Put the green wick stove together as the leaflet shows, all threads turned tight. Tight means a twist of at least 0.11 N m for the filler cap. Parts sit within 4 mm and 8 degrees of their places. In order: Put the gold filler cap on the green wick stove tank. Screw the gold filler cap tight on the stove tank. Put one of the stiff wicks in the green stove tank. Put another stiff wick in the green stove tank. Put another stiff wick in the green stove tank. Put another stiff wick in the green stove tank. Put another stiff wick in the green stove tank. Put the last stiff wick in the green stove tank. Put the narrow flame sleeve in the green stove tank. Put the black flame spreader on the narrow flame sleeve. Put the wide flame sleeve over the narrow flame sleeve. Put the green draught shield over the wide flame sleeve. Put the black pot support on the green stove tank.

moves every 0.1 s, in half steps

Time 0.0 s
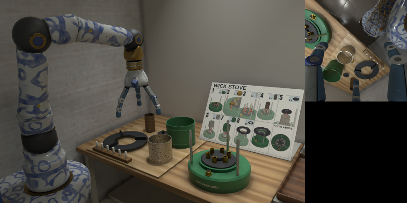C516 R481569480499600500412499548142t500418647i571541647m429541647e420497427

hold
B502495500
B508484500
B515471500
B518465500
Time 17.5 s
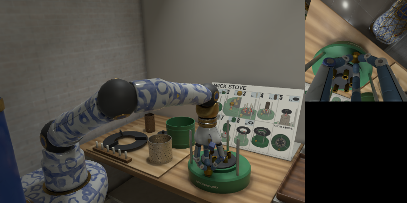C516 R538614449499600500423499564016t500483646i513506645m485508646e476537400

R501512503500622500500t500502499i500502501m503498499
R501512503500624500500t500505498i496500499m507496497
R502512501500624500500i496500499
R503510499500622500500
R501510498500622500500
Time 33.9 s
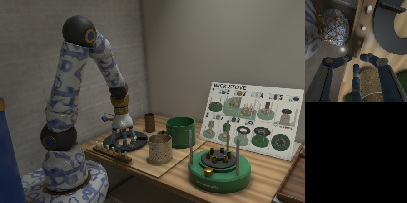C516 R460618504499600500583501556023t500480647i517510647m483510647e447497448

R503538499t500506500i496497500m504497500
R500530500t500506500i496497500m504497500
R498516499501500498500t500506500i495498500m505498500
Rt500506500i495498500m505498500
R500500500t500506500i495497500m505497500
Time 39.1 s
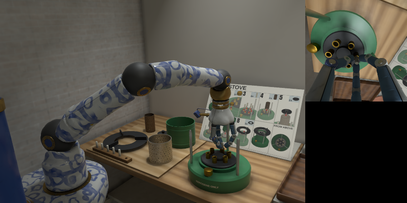C516 R557607476503600504583496556017t500484647i515509647m485509647e487532431

R497472501
R487454504
R473442509t500499500
R454438515
R440440521
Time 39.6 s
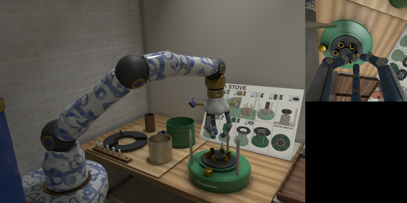C516 R553597477503600504583496556022t500481647i517510647m483510647e482525430

R425450527e449442498
R417464529e444442500
R405480532
R396496536
R389510540498500504500
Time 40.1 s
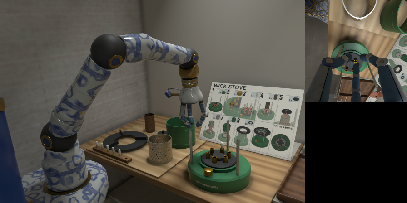C516 R528588486504600503583495556023t500480647i517510647m483510647e467510430

R384522541
R380532541
R377536542501500503500e442464524
R379538543500500504500e446468531
R379538543
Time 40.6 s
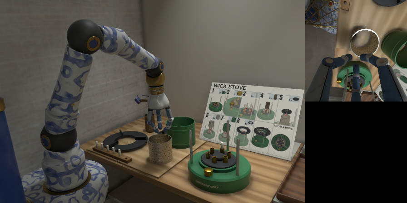C516 R497596496502600501583498556023t500480647i517510647m483510647e451500436

R380538541
R380538541500500504500
R381544542
R383548543
R397548537501498503500
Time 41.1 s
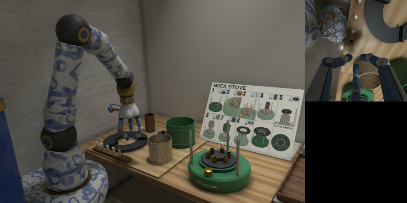C516 R466608506501600500583499556023t500480647i517510647m483510647e442495446

R415544530500498504500
R447536520
R475528509
R492516503
R499508502
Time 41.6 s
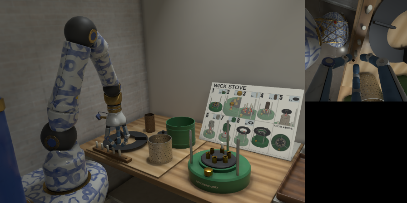C516 R453616510500600499583501556023t500480647i517510647m483510647e446497452

hold
hold
hold
R501502498
R498516499
R498532499t500503500i498498500m503498500
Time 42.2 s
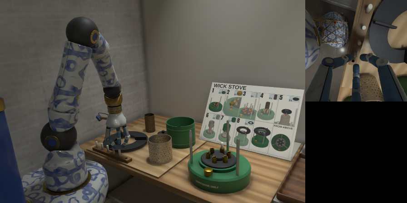C516 R453617510499600500583501556023t500480647i517510647m483510647e447498453

R500534500t500505500i496497500m505497500
R500528500t500505500i496497500
R500516500t500505500i495498500m505497500
Rt500505500i495498500m505497500
Rt500505500i495498500m505497500
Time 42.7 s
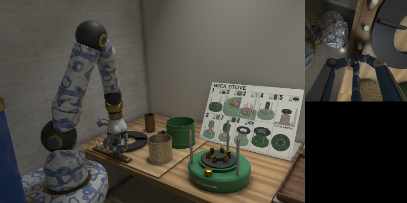C516 R453624510499600500583501556009t500488647i511507647m490506647e452500456

Rt500505500i495497500m505497500
R500496500t500504498i495497497m505497497
R501484498t500508495i489493493m512493492
R506470497t500513492i484490488m517490487
R525458491500502500500
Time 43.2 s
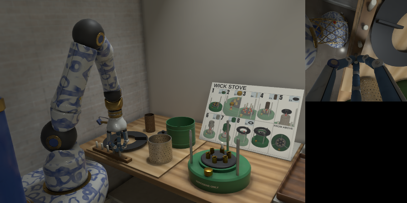C516 R454621510500600500583500556004t500490647i509505647m492505647e450499454

R548450482i484491489m516491489
R571436472500506500500m515491490e460484455
R588424465500512500500e456484459
R595422459500514500500e468490466
R603426459498514499500e489498469
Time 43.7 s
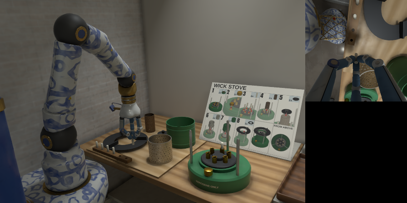C516 R472603503499600501587501550004t500490646i509505646m492505646e441495443

R606436456498514499500e512506472
R611446456498512499500e533514472
R617456452498514499500e549520471
R618464451498514499500e559526472
R621472450498514499500e565532475
